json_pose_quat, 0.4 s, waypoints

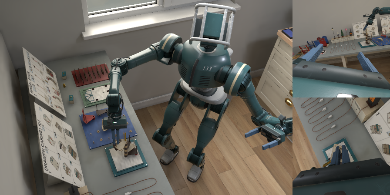R 659 -122 196, 39 35 -85, 65 -76 -2, 7. L 319 435 287, 86 -51 -7, -49 -77 -41, 110. Base. Camera 1294 454 1411, -58 -38 -73, -58 82 4
{"right": {"position": [0.659, -0.122, 0.196], "rotation": [0.101, -0.903, -0.330, -0.254], "gripper": 0.007}, "left": {"position": [0.319, 0.435, 0.287], "rotation": [0.038, 0.648, -0.340, 0.681], "gripper": 0.110}, "base": [0.000, 0.000, 0.000]}

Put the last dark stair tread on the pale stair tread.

{"right": {"position": [0.655, -0.125, 0.204], "rotation": [0.101, -0.904, -0.330, -0.254], "gripper": 0.018}}
